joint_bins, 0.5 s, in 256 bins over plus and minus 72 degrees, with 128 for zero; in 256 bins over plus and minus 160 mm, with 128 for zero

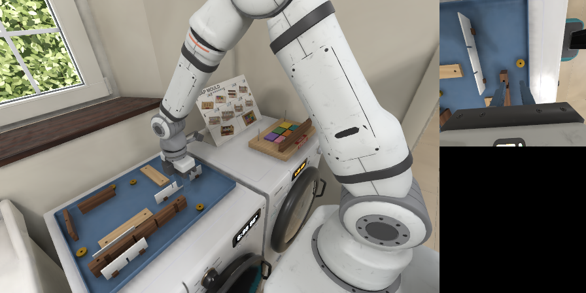R joints -14 27 115 0 38 103, 518 116 974, -1 -1 -100, -100 -3 1, 30. Torso joints 559. Base. Camera 78 351 1424, 61 -57 -54, -71 -70 -7

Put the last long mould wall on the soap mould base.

107 140 107 127 137 149 69 128 128 128 128
